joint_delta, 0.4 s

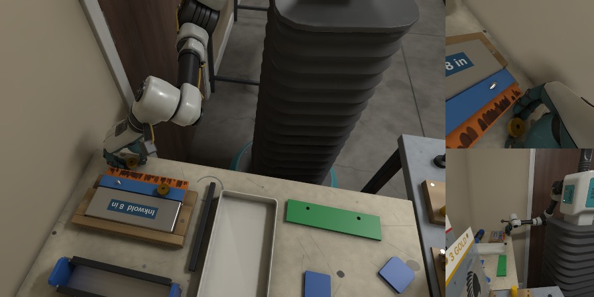R joints -6 31 96 -7 -86 85, 350 -503 15, 0 0 -100, 16 -99 0, 38, tips 15 20 124, 24 74 126, 6 73 125, -10 41 58, -22 40 53. Torso joints 446. Base. Camera 709 -241 610, -57 -5 -82, -6 100 -2

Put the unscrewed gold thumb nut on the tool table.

R500502503502497500501t500500500i499500499m501501500r500499506l500500505 B500500500
